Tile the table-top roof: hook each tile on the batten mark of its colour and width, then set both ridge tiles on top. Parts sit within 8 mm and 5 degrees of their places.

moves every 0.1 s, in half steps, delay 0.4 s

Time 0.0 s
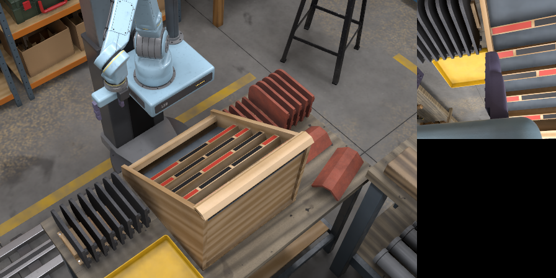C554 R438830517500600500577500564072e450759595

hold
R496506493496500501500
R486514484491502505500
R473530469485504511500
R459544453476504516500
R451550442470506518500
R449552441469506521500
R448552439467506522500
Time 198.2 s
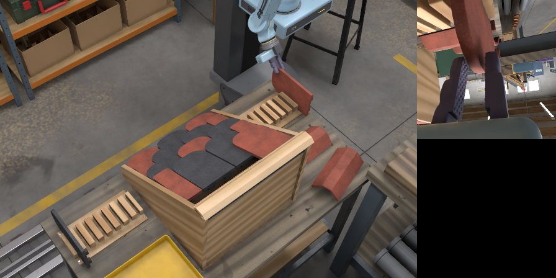C554 R582903623544571445578500562020e579786658

R495500497
hold
hold
R500500500500500500480
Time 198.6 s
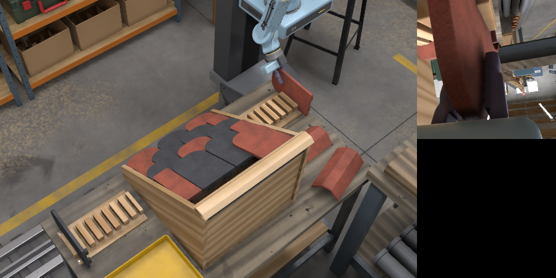C554 R586909617545571445578500563020e581794651

hold
hold
hold
hold
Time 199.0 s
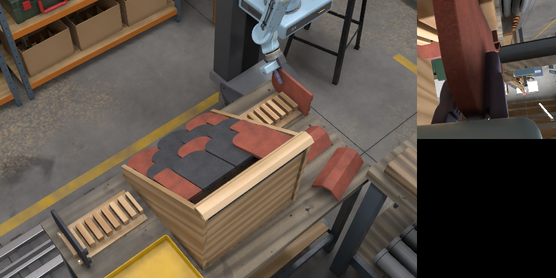C554 R585909617545571445578500563017e581794651

hold
R500482500
R499460498
R497434499496500501500
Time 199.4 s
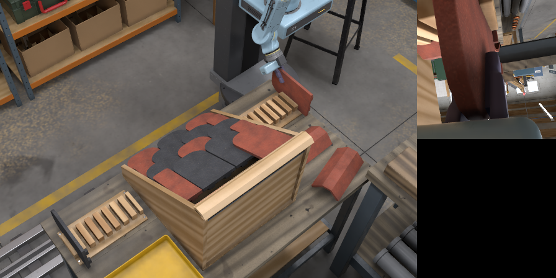C554 R585909617545571445578500563010e581794651

R493424498494500502500
R485444492488500508500
R475476487482502515500
R466502482477504520500e511516484
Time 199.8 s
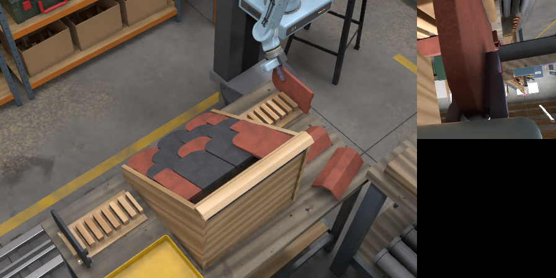C554 R585904617544572446578500563010e582790654

R461512479472504524500
R460518480473502526500
R458520480473502526500
R463514478471504527500
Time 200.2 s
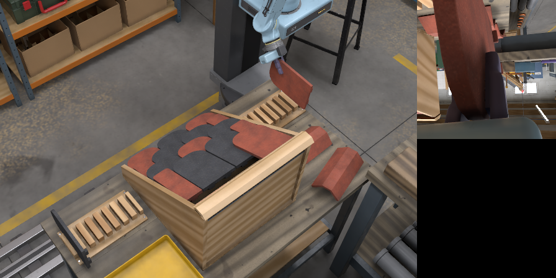C554 R580896614535569437578515561010e584783661

R472508478471504527500
R485496475473502526500
R499484473473502526500
R517466469471504527500
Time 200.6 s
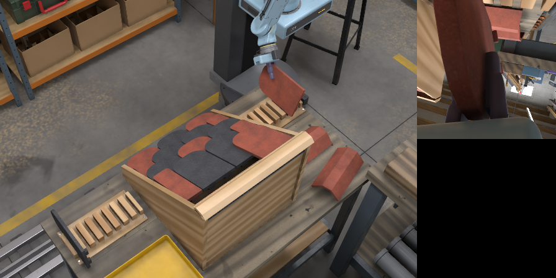C554 R572899610522562425574539555010e585789655

R531452466471504527500
R549438463471502527500e571484518
R560428459471502527500e578478527
R566422459471502527500
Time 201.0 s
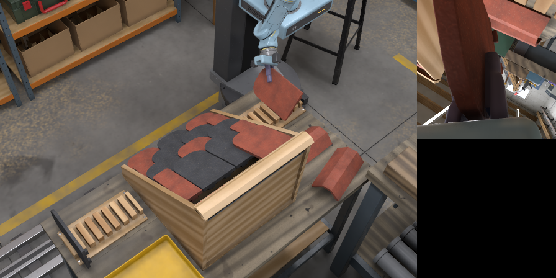C554 R570898605509550414565563543010e588794650

R566418459471502527500
R569416460471504527500
R570418462473504526500
R572416470471502527500
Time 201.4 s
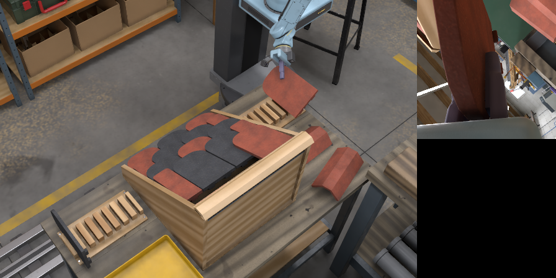C554 R581885596498532405551582527010e602791653

R573416478471502527500
R575418490473502526500
R578420499474502523500
R559440506478502518500
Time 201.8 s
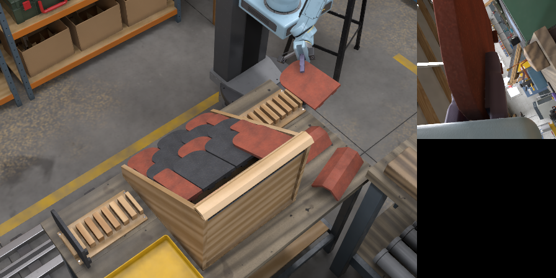C554 R596867588491512401533594508010e617786662

R539460508485500511500
R518480504
R507490502496500501500
R500498500496500499500
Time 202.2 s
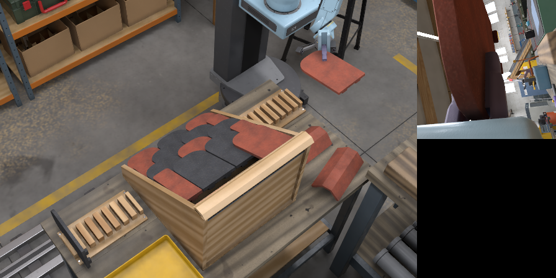C554 R612851587488492401516598490010e628783672

hold
R498498501
hold
B500497500
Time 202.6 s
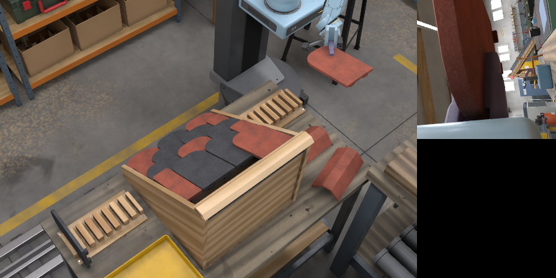C554 R616847588489487401512598486010e631782676

B500491500
B500484500
B500477500
R499496498496500499500 B499471500
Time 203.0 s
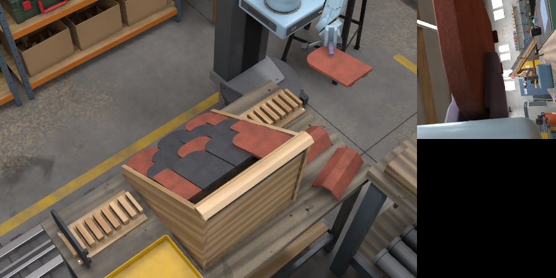C554 R615847588489487401512598486010e631782675

B499465499
B499459499
B499454499
B499449500
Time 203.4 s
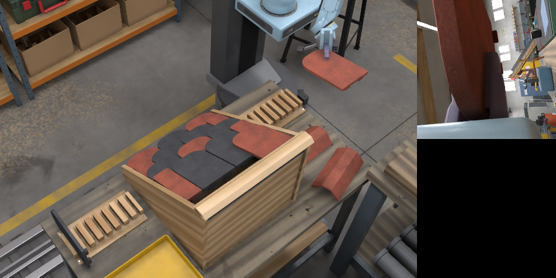C554 R608847582489486402512598485010e624782669

B499445500
B499441499
B498438499
B498434499
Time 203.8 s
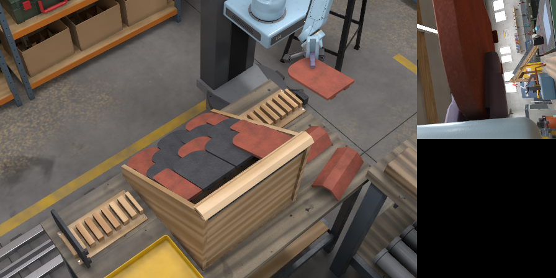C554 R595847571489486402512598485010e613782660

B499431499
B499430499
B498429499
B498430499
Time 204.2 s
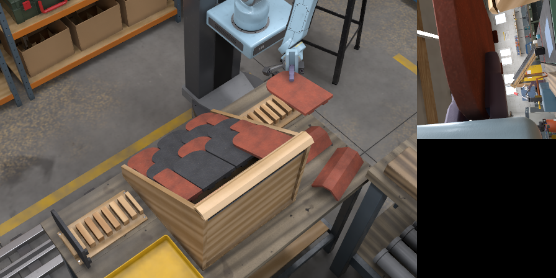C554 R572847553488486402512598485010e588782640

B499429500
B499431500
B499432499
B499433499
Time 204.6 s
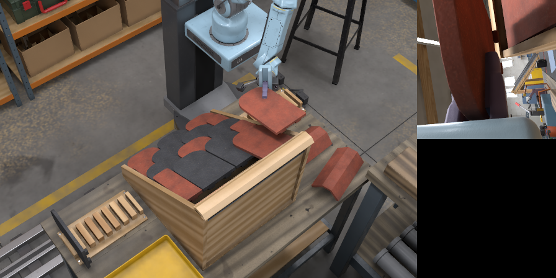C554 R550847536488486402512598485010e570782625

B499435499
B499438499
R500498500 B499444499
B499447500
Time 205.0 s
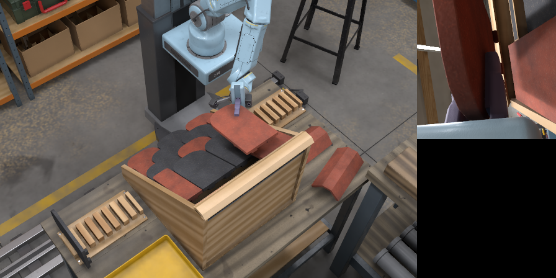C554 R524847514488486402512598485010e540782601

B499451500
B500456499
B500462499
B499468500
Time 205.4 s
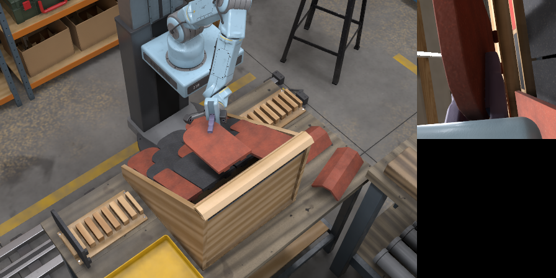C554 R504847498488486402512598485010e521782585

B499474500
B500480500
B500487500
B500493500
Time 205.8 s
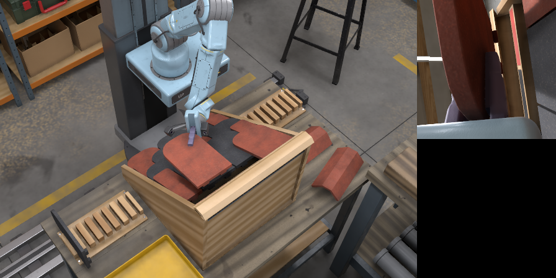C554 R490847487488486402512598485010e507782575

hold
hold
hold
hold
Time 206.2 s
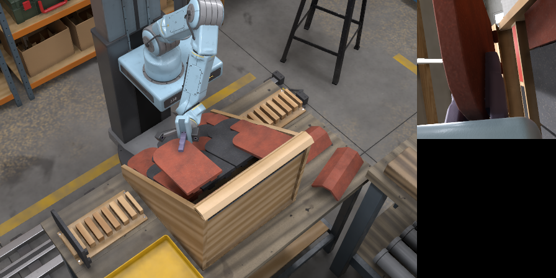C554 R485847484488486402512598485010e503782571

R502500499
R509506495
R519514487
R530518475498498501500
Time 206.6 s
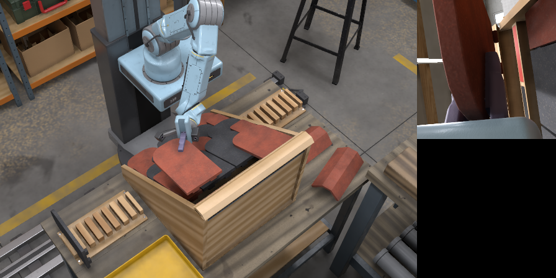C554 R485847484488486402512598485010e502782571

R535518467
R531512466
R524506471
R513506483
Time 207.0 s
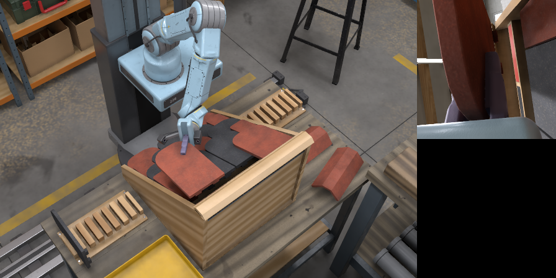C554 R488850482488486402512598485010e504784569

R506512492
R501514497497500499500
R498512501
R499506503
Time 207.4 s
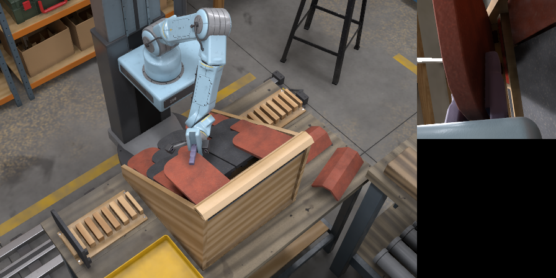C554 R494853475488486402512598485010e508789566

hold
hold
R499500503503500501510
R499502503503500501509
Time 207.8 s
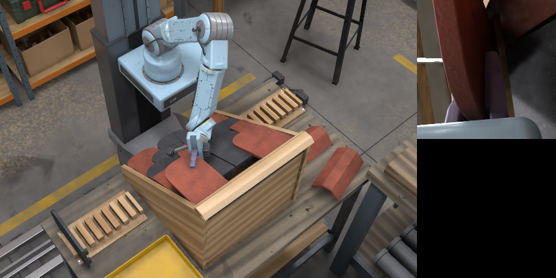C554 R495856474488486402512598485010e510792564

hold
R501500502
R499500504
R493510511505500503500
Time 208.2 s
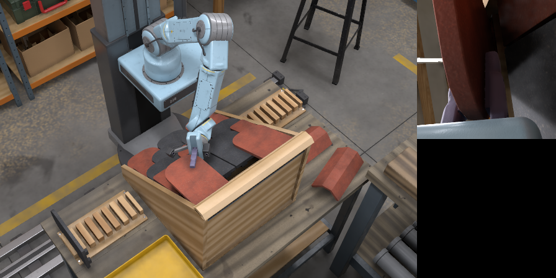C554 R494856474489487402512598485020e510792564

R485524520509500508500
R477534531512500511500
R472540537516500511500
R470542537516500509500
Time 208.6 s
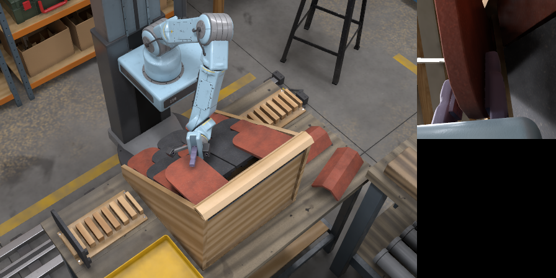C554 R494857475489488401512598486020e510792564

R472540535513500508500
R473534534508500506500e494508487
R468526532504500501500
R451512523508500491500
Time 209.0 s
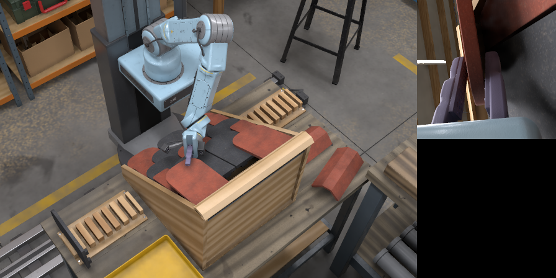C554 R490864481489496401504600495020e510793563

R431500515514500485500
R407498506518500477500
R396504499520500472500
R392510494524500471500
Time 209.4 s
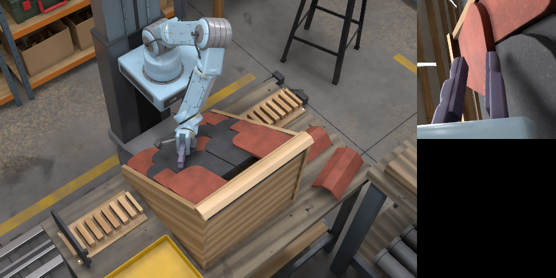C554 R483871488490501401502600501020e509795561

R392512494524498471500
R392514492524498471500
R393516489524500471500
R398516490524500471500
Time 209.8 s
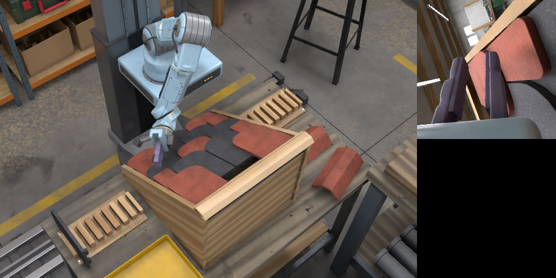C554 R463871488491516402520597514020e493788558

R398516490524498471500
R396514491524498471500
R398514492524498471500
R398516492524498471500
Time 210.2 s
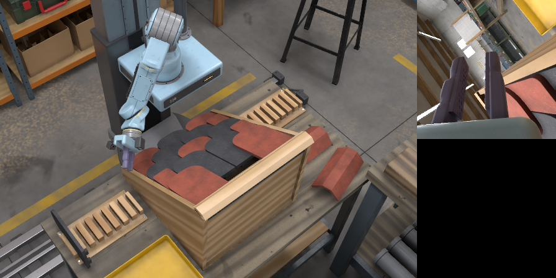C554 R439875486497535406540586531020e472784556

R398516492524498471500
R403518488526500470500
R410522484526500470500e427542484
R427528478524498471500e435554475
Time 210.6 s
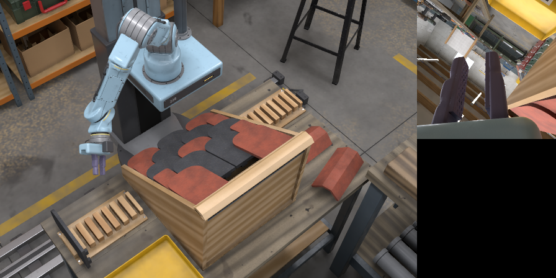C554 R414878483509552415559566547020e447785555

R434532473524500471500
R445536468524500471500
R456540462524500471500
R461542458523500469500
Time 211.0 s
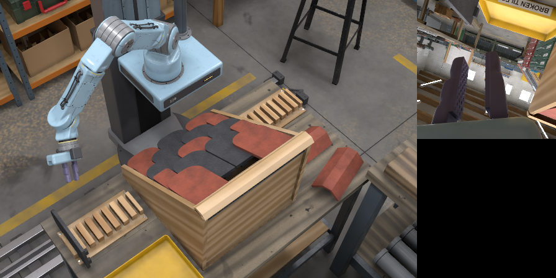C554 R395883478522564426570542558020e431794552

R465540459522502472500
R474532466516502480500
R484522478510500486500
R492510490506500492500
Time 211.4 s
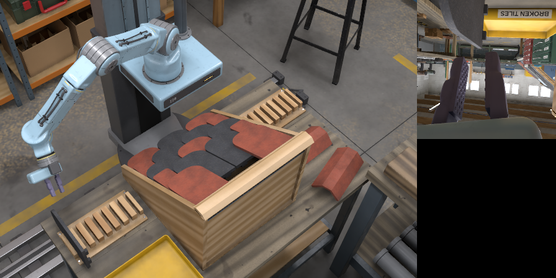C554 R384891470537570439576515563020e417812546

R497502497
hold
hold
R509512489
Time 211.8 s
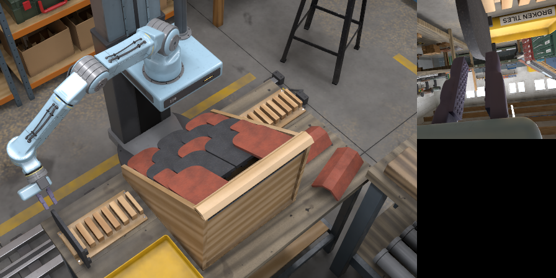C554 R380897466545570445577500564020e411823544

R517526475
R527544461498502501500
R532548456
R529546461
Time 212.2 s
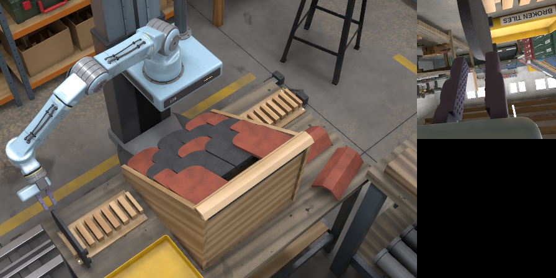C554 R380896465545571445577500564020e410825544

R522534470
R507516483
R499504492
R495500497
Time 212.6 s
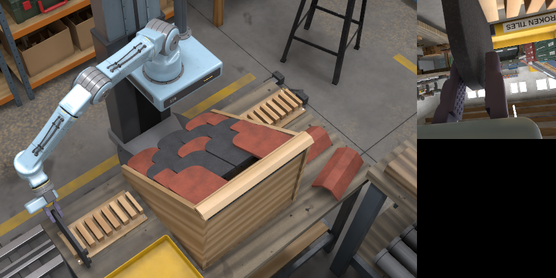C554 R387907456545570445578500563020e413834539

hold
hold
R500500500500500500480
hold
